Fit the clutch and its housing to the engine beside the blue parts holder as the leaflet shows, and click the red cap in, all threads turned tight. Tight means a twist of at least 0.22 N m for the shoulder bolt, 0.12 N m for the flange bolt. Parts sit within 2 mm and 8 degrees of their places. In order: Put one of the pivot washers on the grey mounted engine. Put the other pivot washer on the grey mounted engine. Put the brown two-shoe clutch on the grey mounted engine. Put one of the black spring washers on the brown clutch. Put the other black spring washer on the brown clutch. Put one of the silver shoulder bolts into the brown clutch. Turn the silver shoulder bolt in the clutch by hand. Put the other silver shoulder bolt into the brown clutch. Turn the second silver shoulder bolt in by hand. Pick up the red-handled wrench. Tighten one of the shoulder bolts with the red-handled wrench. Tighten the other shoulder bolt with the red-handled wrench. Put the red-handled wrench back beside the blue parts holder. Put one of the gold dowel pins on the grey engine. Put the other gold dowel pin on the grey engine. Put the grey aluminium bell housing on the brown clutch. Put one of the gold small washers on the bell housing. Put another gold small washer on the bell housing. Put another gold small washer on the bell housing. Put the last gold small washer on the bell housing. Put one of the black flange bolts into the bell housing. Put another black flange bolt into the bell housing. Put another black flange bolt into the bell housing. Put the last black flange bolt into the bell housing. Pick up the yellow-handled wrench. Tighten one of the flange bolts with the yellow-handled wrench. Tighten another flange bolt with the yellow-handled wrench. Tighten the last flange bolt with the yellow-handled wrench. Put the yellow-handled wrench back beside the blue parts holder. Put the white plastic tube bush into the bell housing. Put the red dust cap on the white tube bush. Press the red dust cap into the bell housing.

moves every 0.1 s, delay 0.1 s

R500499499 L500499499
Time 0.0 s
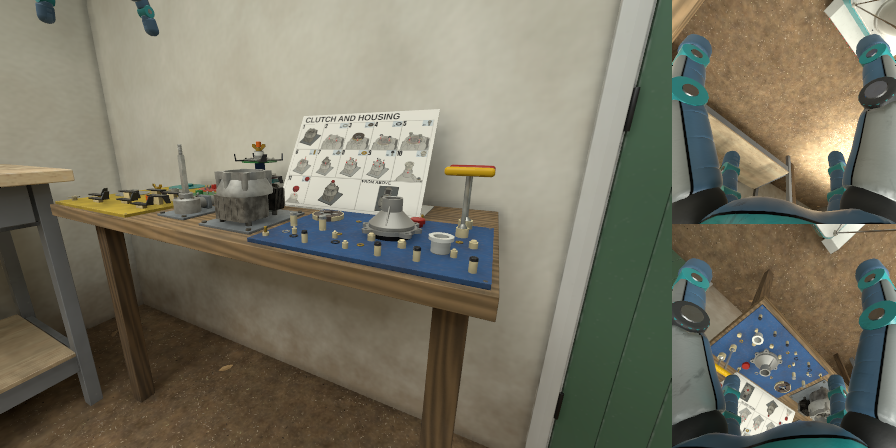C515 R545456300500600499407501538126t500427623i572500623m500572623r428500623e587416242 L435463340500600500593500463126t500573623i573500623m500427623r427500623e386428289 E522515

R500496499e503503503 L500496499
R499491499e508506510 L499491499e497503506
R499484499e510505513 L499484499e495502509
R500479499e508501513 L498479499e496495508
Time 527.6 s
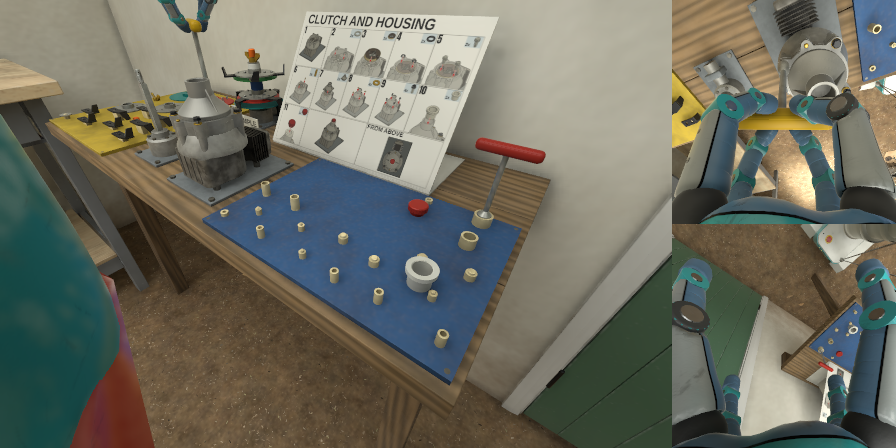C537 R600452233500600499432500573126t500427623i572500623m500572623r428500623e606425166 L442513393500600500593500464019t500515622i516500622m500483622r484500622e402454332 E547537

L500500500500556500500t498483490i483507491m492521488r524506485
L499500499499555501500t498483490i483507491m492521488r524506485
L499499500499554501500t498483490i483507491m492521488r524506485
L499499500500552501500t498483490i483507491m492521488r524506485
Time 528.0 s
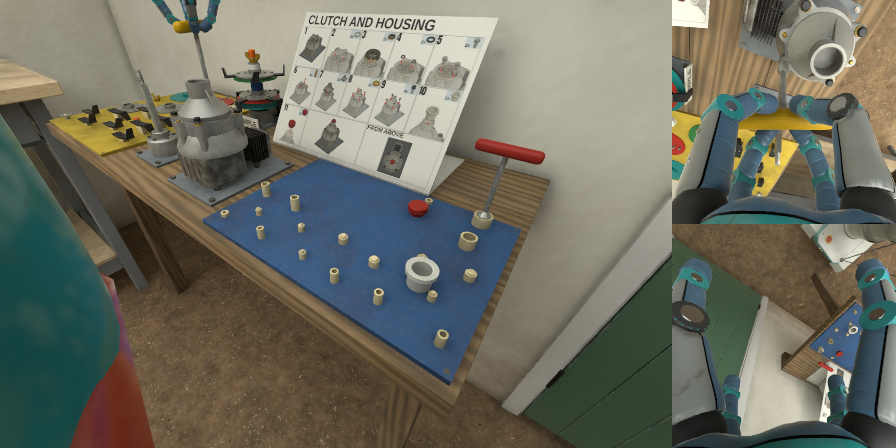C537 R600452233500600499432500573126t500427623i572500623m500572623r428500623e606425166 L443513393500600500538500407019t500515622i516500622m500483622r484500622e402454332 E547537

L500500500500543500500t498483490i483506491m492521488r524506485
L500499500500531500500t498483490i483506491m492521488r524506485
L500499500500514500500t498483490i483506491m492521488r524506485
L500499500500500500500t498483490i483506491m492521488r524506485
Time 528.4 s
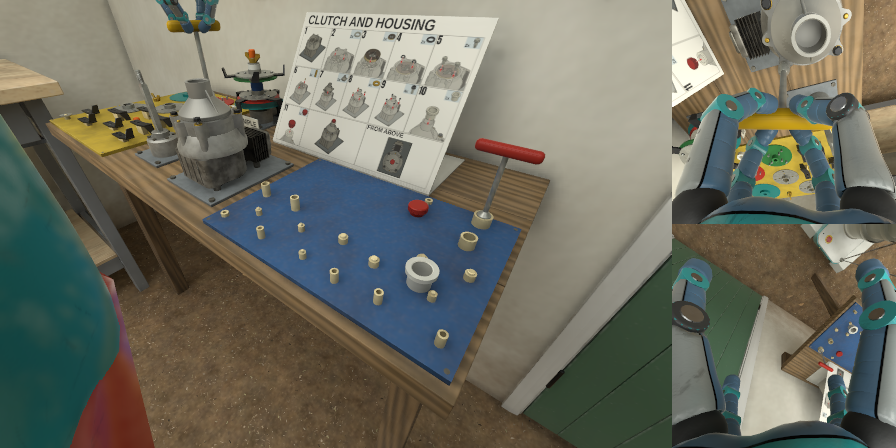C537 R600452233500600499432500573126t500427623i572500623m500572623r428500623e606425166 L443513393500600500483500401019t500515622i516500622m500483622r484500622e402454332 E547537

L499497499500495500500t498483490i483506491m492521488r524506485
L499494500500492500500t498483490i483506491m492521488r524506485
L500494500500479500500t498483490i483506491m492521488r524506485
L500496500501464500500t498483490i483506491m492521488r524506485
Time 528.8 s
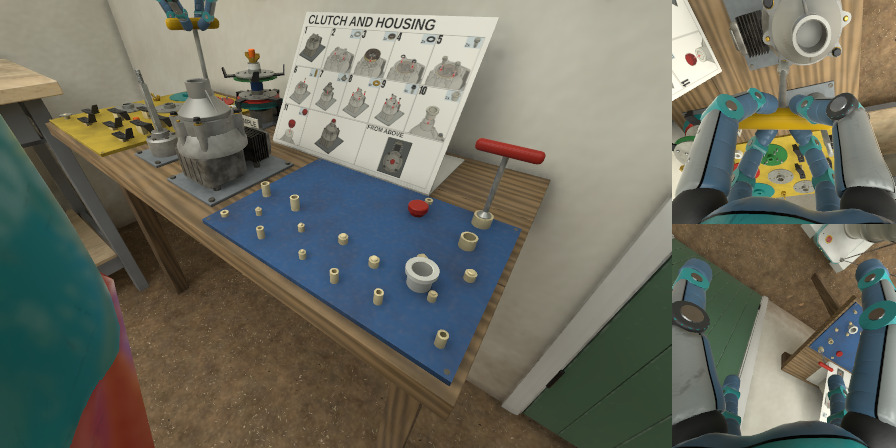C537 R600452233500600499432500573126t500427623i572500623m500572623r428500623e606425166 L442512393500600500493500400019t500515622i516500622m500483622r484500622e402454332 E547537

L500497499501453500500t498483490i483506491m492521488r524506485
L499498499501446499500t498483490i483506491m492521488r524506485
L499498499501443499500t498483490i483506491m492521488r524506485
L499498500501443499500t498483490i483506491m492521488r524506485
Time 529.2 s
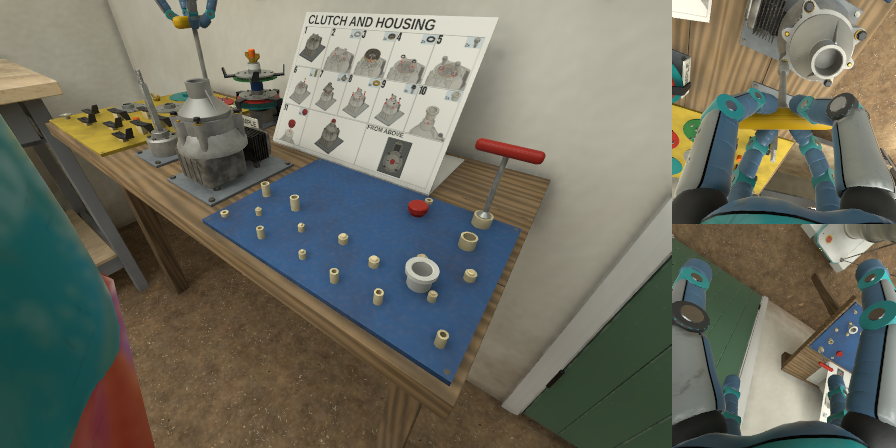C537 R600452233500600499432500573126t500427623i572500623m500572623r428500623e606425166 L442512393500600500560500420019t500515622i516500622m500483622r484500622e402454332 E547537

L499498500500443499500t498483490i483506491m492521488r524506485
L499498499500442499500t498483490i483506491m492521488r524506485
L500499499501442500500t498483490i483506491m492521488r524506485
L500499499501443500500t498483490i483506491m492521488r524506485
